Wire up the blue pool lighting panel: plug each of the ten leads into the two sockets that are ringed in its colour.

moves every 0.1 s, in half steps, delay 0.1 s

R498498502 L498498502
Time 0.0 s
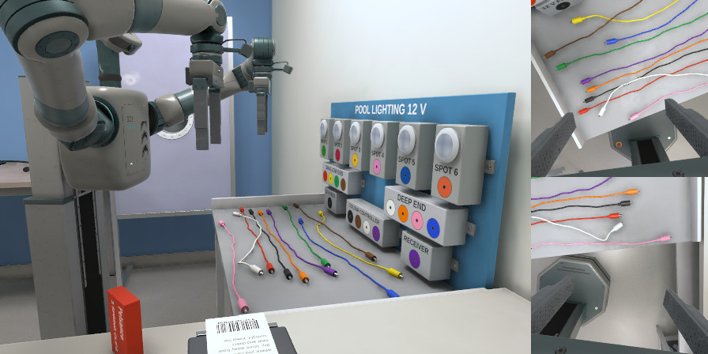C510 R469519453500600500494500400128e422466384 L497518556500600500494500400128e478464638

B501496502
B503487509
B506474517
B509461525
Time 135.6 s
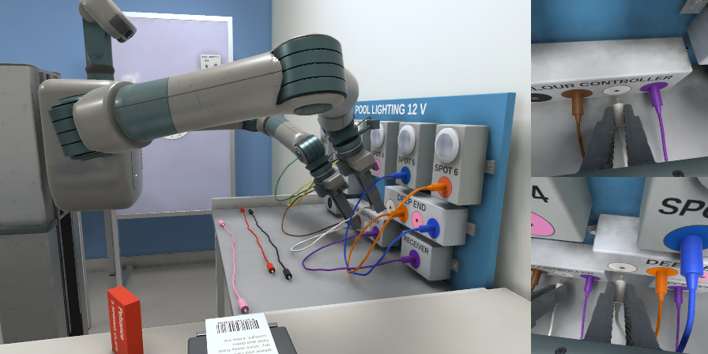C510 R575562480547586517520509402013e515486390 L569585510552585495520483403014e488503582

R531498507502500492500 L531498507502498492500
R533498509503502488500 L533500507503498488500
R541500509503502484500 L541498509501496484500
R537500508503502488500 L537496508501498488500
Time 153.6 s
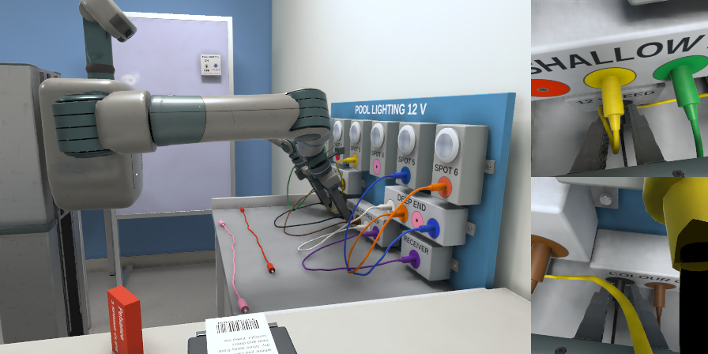C510 R565583539549586517520509402025e520500446 L557584584550586510520500402026e457497623

R441406479 L457436491e474462515
R430388474 L451428489
R424378471e491410467 L448424487
R420374470 L448424487
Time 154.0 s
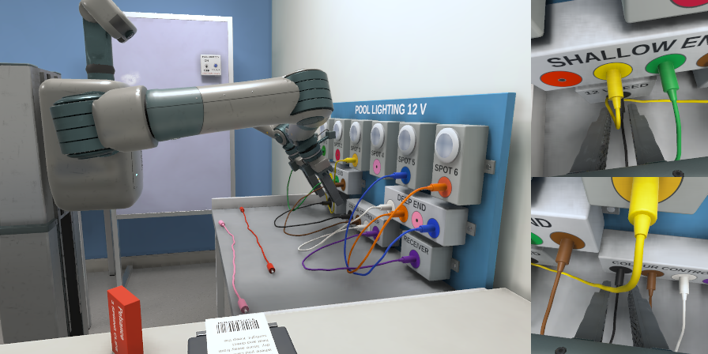C510 R556567536549585518520509402025e519488441 L550574583550586510520500402026e452491626

R420372470 L448424487
R419374470 L447424488
R421382466500504502500 L445426490500498500500
R424398463500508502500 L442430492500494502500
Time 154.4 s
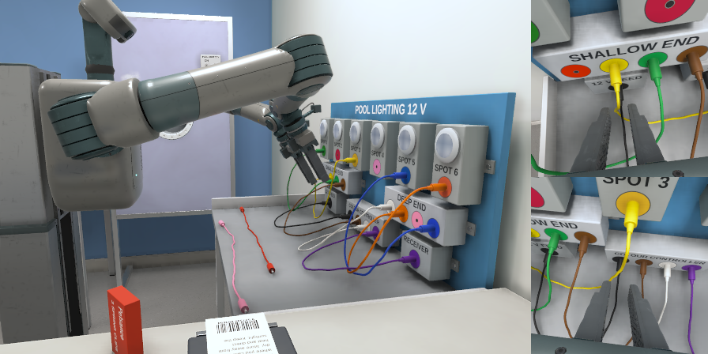C510 R543548531549585518520509402025e516474436 L542562581550586510520500402026e446485629

R431430452498516502500 L439436497500484502500
R439464442498526502500 L436446502500474502500
R448502429497536503500 L433456508500462500500e486468499
R454530422497544503500 L430464511500454500500
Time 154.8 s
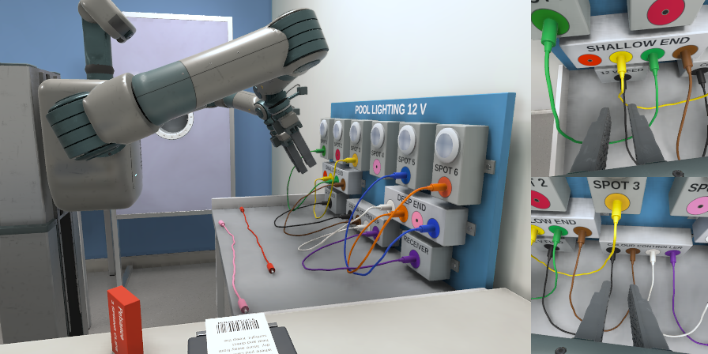C510 R533540523550586511508508401025e514466433 L532553581548586516532499405026e441481631

R459548417497550503500 L430468513502450500500
R459556415497552503500 L427470515500448500500
R459558415498552502500 L427472517500448502500
R459556415496552501500e507518508 L427478517500448502500
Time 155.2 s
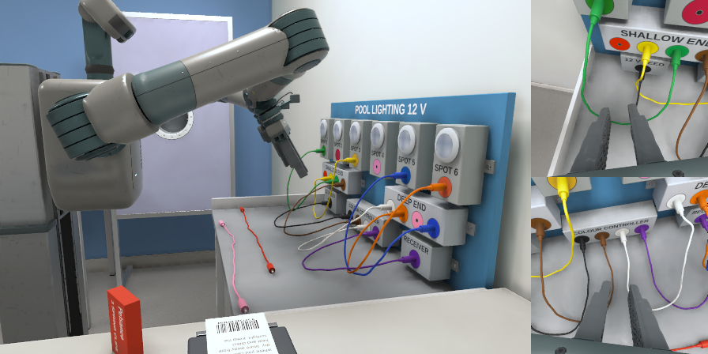C510 R527548510550587497481507402025e515467433 L521548584542586528557499418026e440476630

R459556415496552501500e507518508 L427490517502448502500
R459556415497552503500 L427502515502448500500
R459558415497552503500 L425520514502448500500
R459558415497552503500 L427534515500448500500e514504493
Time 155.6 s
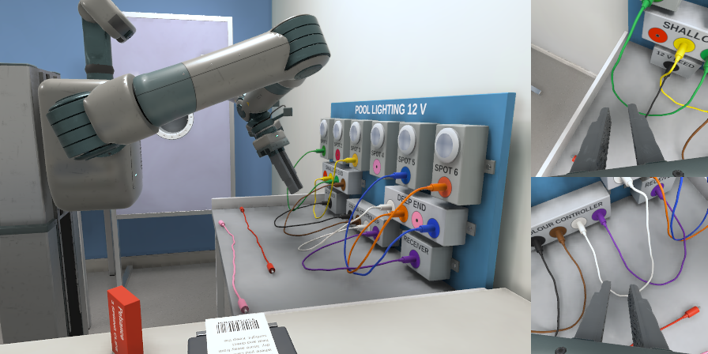C510 R521557497546587482454506412025e516471433 L509548587532586539578499437026e440474629

R459556415497552503500 L427546515500448502500
R460554420498552502500 L429556515500446502500
R460554420498552502500 L429566515500446502500
R462554422496552501500 L432574514500448500500
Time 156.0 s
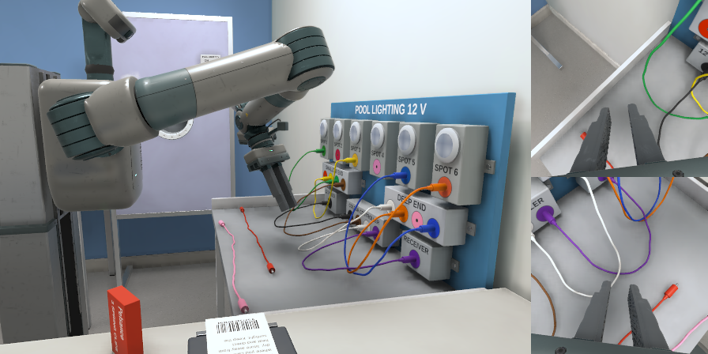C510 R515566484537587469431504428025e518476432 L498557589519587546592500462026e443477628

R462554422495554503500 L432580514500448500500
R463554424497552503500 L433582514500448500500
R463554424497552503500e511542468 L434582512500448500500
R465554427498552502500e510540465 L434584512500448500500
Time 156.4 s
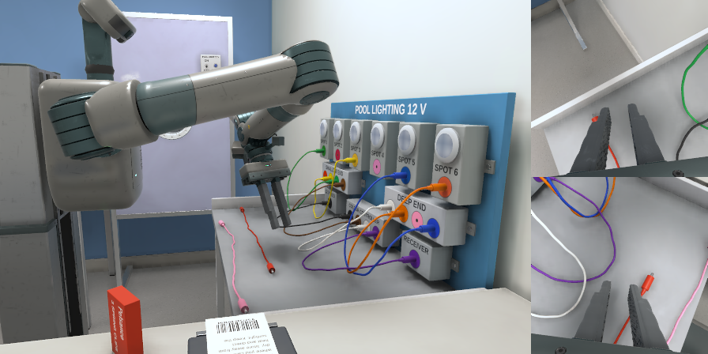C510 R509575472525587458413502451025e520483428 L488570592506587550599499490026e446485629

R466552429498550502500 L438580511500450500500
R469546438498546502500 L445574510500454500500e507546504
R474536449498536502500 L455558509500464502500
R481526463498526502500 L466540505500474502500
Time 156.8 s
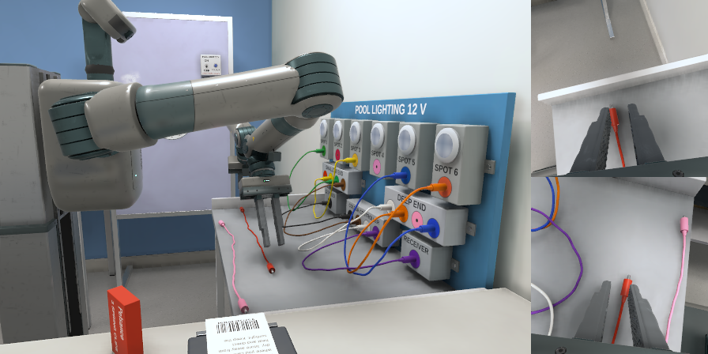C510 R505583462513587452403500475025e521489422 L479582594493587549599500516026e447493630

R489514477 L481522502
L490510500500492500500
hold
hold
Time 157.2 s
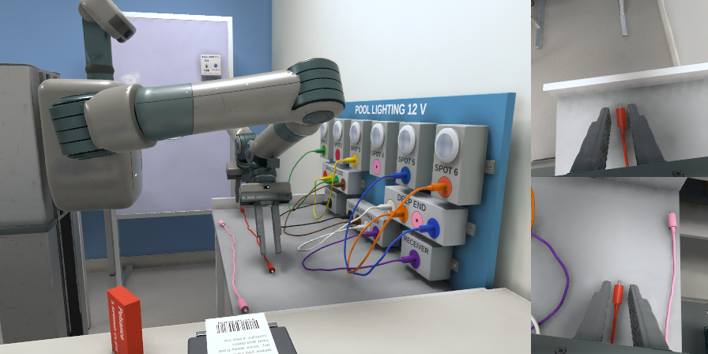C510 R503585459509586450402500481025e521491420 L477585594489587549597500522026e447495630

hold
R498508498 L498506498
R498520498 L498518498500502500500
R498534500 L498532498
R498542500 L498540498
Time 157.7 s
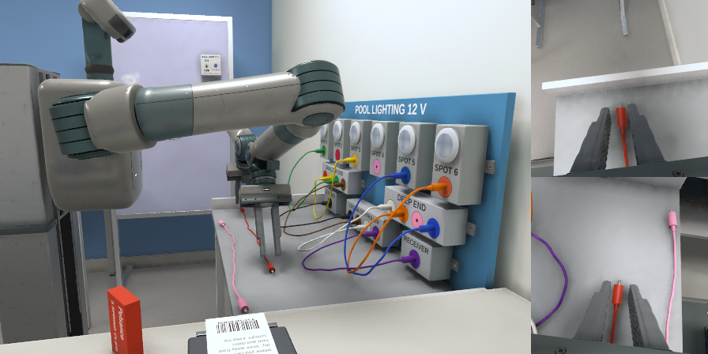C510 R503588459509586450402500481025e521493420 L477588594489587549598500522026e447496630

R498540500 L498540498500502500500
R497534497 L498534498
R498526498 L500524498
R498518498 L498516498
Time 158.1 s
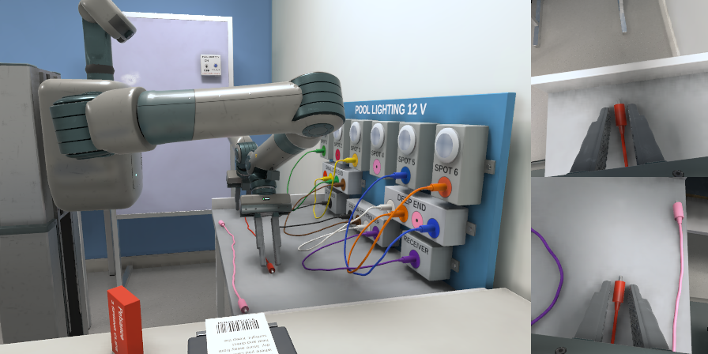C510 R503594459509586450402500481025e522497422 L477594594489587549598500521026e449500630

R498510498
L498504498
hold
R498502500502500500474 L498504498500500500474
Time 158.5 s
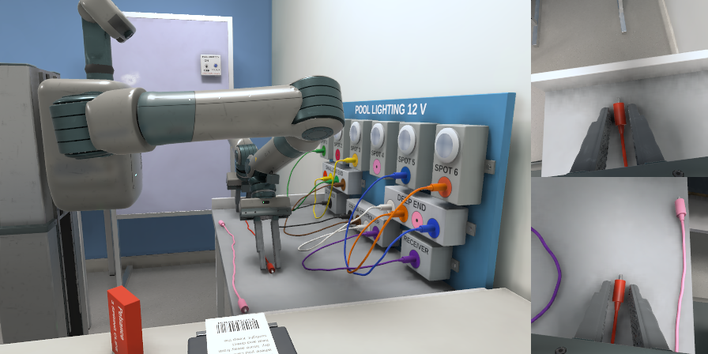C510 R503595459510586450402500481025e522498422 L477595594489587549598500521026e449501629

hold
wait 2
R498500498 L498502500
R498490500 L498492498
R498478500 L498480498
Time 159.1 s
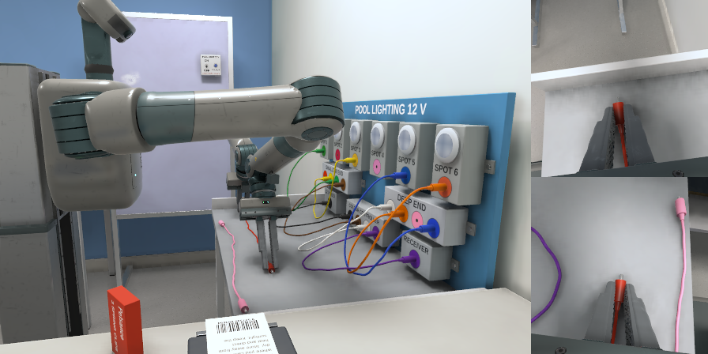C510 R503595460510586451402500481013e522498421 L477595594489586549598500521014e449501629

R498456502 L499458496
R498442502 L499442494e496460499
R496442501 L497440493e496460499
R498452502 L499450494
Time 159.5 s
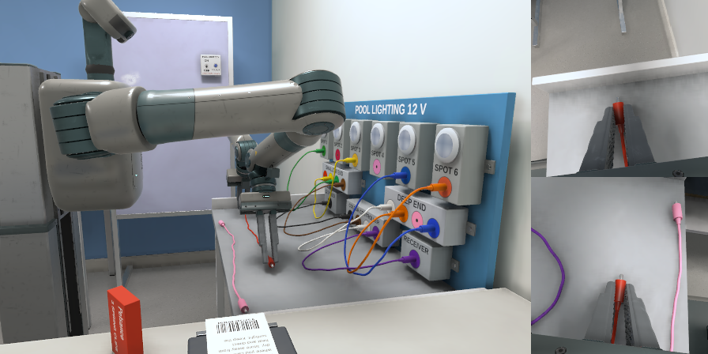C510 R503589460509587451402500481013e521493420 L477589594490587549598500521014e448496630

R498468502 L499466496
hold
L498492498
hold
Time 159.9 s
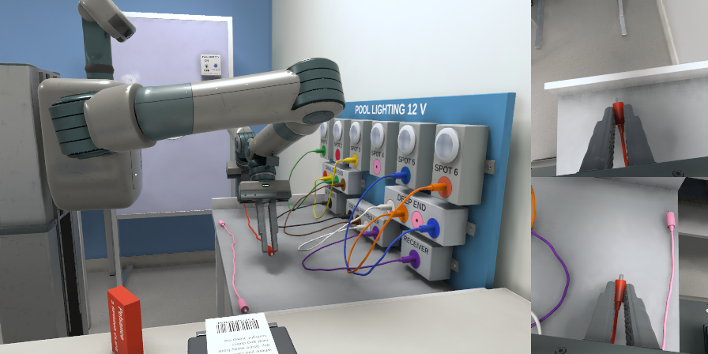C510 R503584460509587451402500481013e521490420 L477584593489587549598500521014e447493630

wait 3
R500500498
R500502500
hold
hold
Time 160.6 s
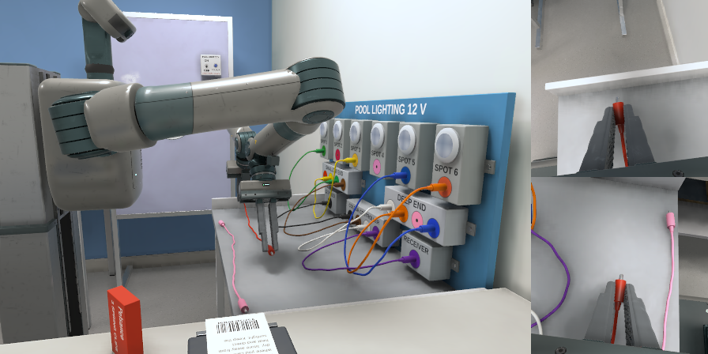C510 R503584461509587451402500481013e521490420 L477584593489587549598500521014e447493630

hold
hold
R500486502500496498500 L500486498500504498500
R502472509500490498500 L504472499500510498500
R509448524503480497500 L510446500499520496500
